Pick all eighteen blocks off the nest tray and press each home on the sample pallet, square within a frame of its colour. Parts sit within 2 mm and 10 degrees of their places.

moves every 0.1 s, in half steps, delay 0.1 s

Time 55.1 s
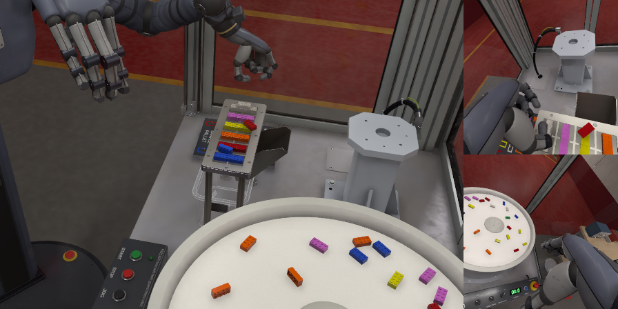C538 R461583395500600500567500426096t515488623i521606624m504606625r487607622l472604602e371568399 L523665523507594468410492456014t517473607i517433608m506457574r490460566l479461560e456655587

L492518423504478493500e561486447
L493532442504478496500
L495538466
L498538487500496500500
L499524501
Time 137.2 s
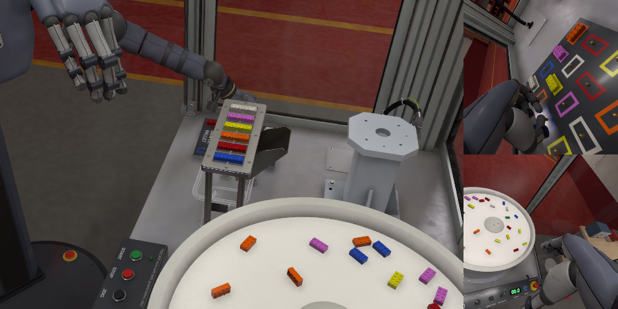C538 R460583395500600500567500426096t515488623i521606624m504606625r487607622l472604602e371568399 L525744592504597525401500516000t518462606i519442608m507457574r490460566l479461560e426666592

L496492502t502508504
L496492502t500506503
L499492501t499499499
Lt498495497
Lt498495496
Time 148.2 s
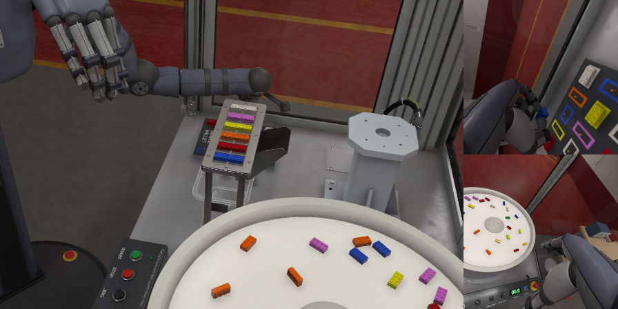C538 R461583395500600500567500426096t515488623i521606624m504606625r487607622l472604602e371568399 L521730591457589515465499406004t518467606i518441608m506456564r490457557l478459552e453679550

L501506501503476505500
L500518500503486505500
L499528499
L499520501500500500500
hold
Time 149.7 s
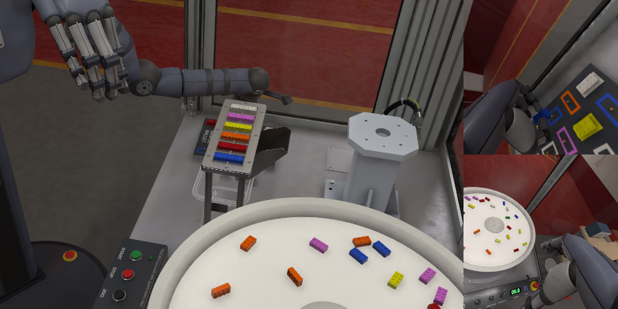C538 R461583395500600500567500426096t515488623i521606624m504606625r487607622l472604602e371568399 L522738591472596497483492402004t518467607i518441608m506456564r490457557l478459552e453679548

L499512501487498478500
L499520501494498486500
L499524501
L499522499
L501514499
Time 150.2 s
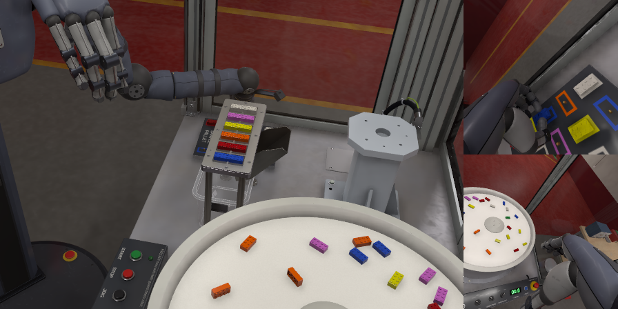C538 R461583395500600500567500426096t515488623i521606624m504606625r487607622l472604602e371568399 L522743592484598491483488402004t518467607i518441608m506456564r490457557l478459552e448682548

L500512500t499497498i501504498
L499510501
L497510500
L497512500t499496498i501505498
L499514501t500495497i501506497m500500499r500500499l500500499
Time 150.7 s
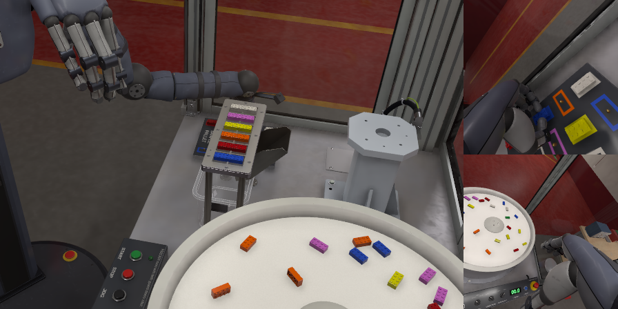C538 R460583395500600500567500426096t515488623i521606624m504606625r487607622l472604602e371568399 L522744591485598491483489402004t518467606i518441608m506456564r490457557l478459552e448681548

L499512501t500494497i501507497
Li501508496
L499512501t500493497i501509496
Lr500499499
Lm500499500
Lt500495498i501507497
L497510500t500498499i500502499m500501500r500501500
L497508500t500501500i500499500m500501500
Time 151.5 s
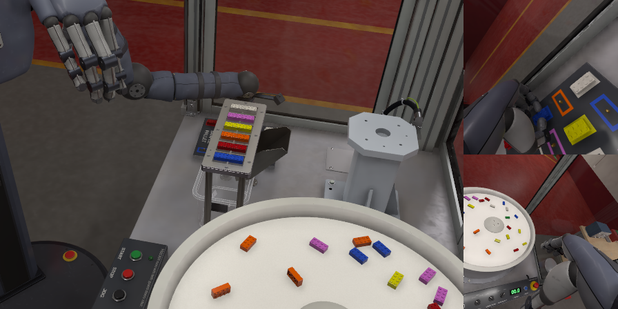C538 R460583395500600500567500426096t515488623i521606624m504606625r487607622l472604602e371568399 L522745591485598491483489402005t517467606i518441608m506455563r490457556l478459551e448681548

L499506501t500503500i500498500
L499502501t500505502i500497500
L499498501t500504501i500496500
L497496500t500502500i499497500
L499488499t500499499
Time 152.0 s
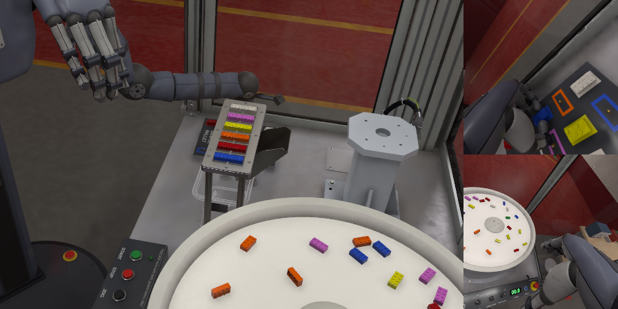C538 R461583395500600500567500426096t515488623i521606624m504606625r487607622l472604602e371568399 L522745592484598491483488402011t517472607i518437608m507456563r490458556l478459551e448681548

L499482499501500499500i500498500m500501505r500500503l500501501
L497482497513500498500t500499500i500499500m500500506r500501504l501502505
L493486496522500496500m500500506r500502507l501501504
L494492497518500498500m500500506
Lm500500505r500500503l500500502
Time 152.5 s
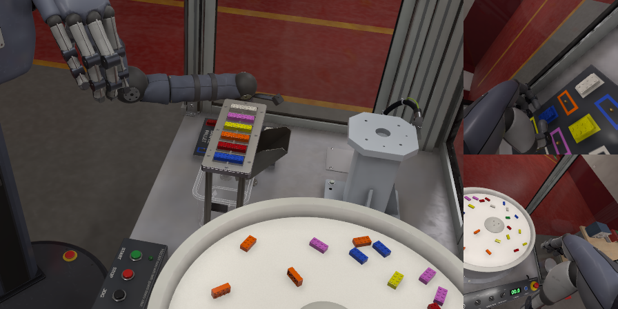C538 R461583395500600500567500426096t515488623i521606624m504606625r487607622l472604602e371568399 L521742591486599501483499402010t517471606i518435608m507456569r490460562l478460555e445683547

Lr500500502
Lr500500502l500500502
Lt500496500i500504500m500500501r500500502l501501503
L500498500t500495500i500505500
Li501505500r500500501
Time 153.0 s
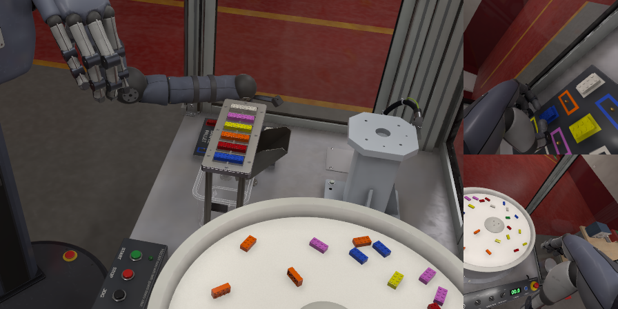C538 R461583395500600500567500426096t515488623i521606624m504606625r487607622l472604602e371568399 L521741591486599502483500402007t517469606i518437608m507456574r490460566l479461559e445683546

Li501505500
Lt500499500i501505500
Lt500499500
Lt500498500
Lt500497500
Lt500499499i500502499
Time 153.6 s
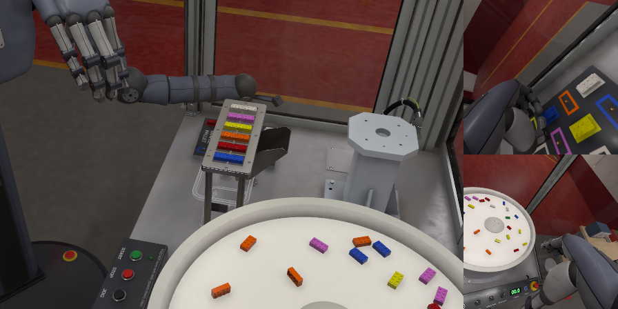C538 R461583395500600500567500426096t515488623i521606624m504606625r487607622l472604602e371568399 L521741591486599502483500402000t517465606i519444608m507456574r490460566l479461559e445683546

Lt501494496i501507496m500500498r500500498l500499498
Lt500499499i500502499m499500500r500500499l500499500
Lt501495498i501504498m500500498r500500498l500500499
L500502500t500501502i499496502m500500501r500500501l500500501
L500504500
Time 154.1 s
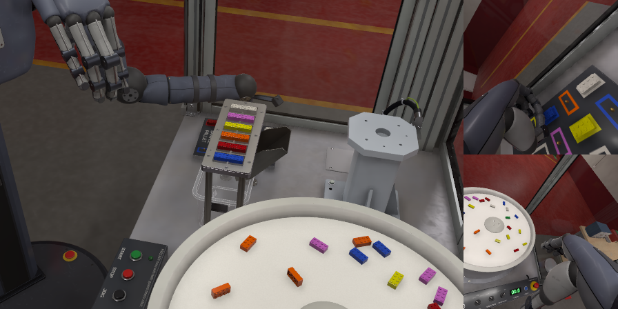C538 R461583395500600500567500426096t515488623i521606624m504606625r487607622l472604602e371568399 L521741591486599502483500402000t518460604i520448606m506456573r490460565l479461558e445683546

L500506500
L500508500
L500508500
L500508500
L500508500
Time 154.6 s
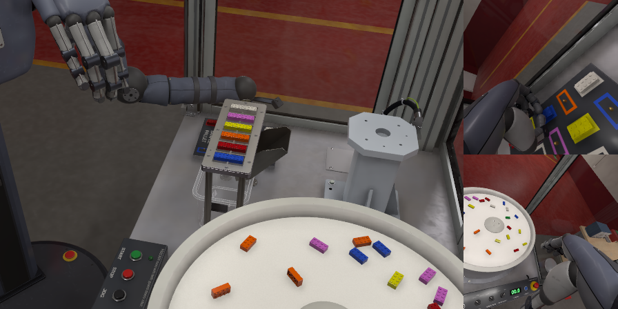C538 R461583395500600500567500426096t515488623i521606624m504606625r487607622l472604602e371568399 L521743591486599502483500401000t518462606i519444607m506456574r490460566l478461559e445683546

L499510499
L499512499
L499514499i500499502
L499516499
Li499498503
Lt499501502i499497503
hold
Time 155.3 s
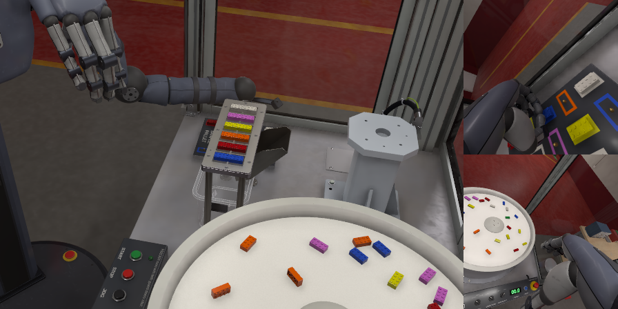C538 R460583395500600500567500426096t515488623i521606624m504606625r487607622l472604602e371568399 L521744592487599503483501401000t517461605i519446606m506456574r490460566l478461559e445683547

Li499496504
L499514499t500507502i498491504
L499508499t500514503i497485504
L499498499t500515503i497483503
L497482500t500509501i498490501
L500462500500502500500t500500499i500501499e489502509
L499460499499514499500t500496498i501505498e479506514
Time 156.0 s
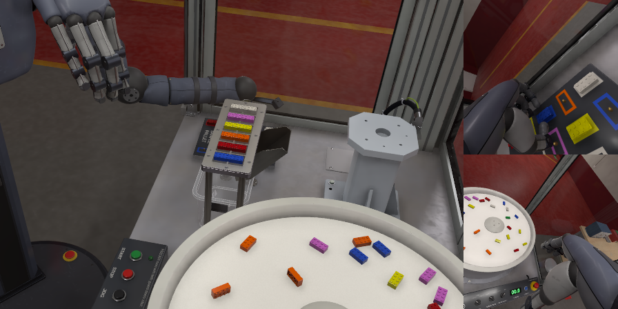C538 R461583395500600500567500426096t515488623i521606624m504606625r487607622l472604602e371568399 L521742592486599502483500402017t517475608i517430609m506456574r490460566l478461559e445683546

L499464499496526499500
L499464499494534500500
L501458496494536500500i500501500
L501454493494536497500
L500450492494536497500
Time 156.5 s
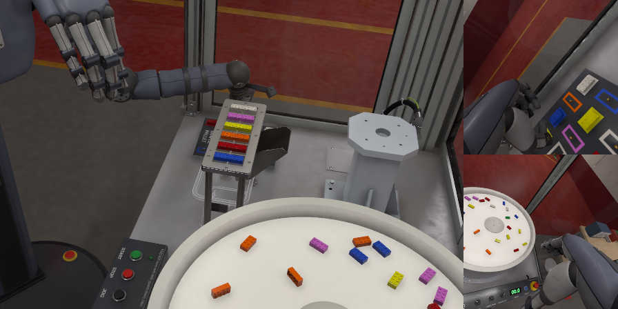C538 R461583395500600500567500426096t515488623i521606624m504606625r487607622l472604602e371568399 L521732591487599502461497408011t517471606i517434608m506456574r490460566l478461559e438685551

L497446489496538499500
L498446487496538499500
L498448485494538497500
L499446483494538497500
L498446482496536499500
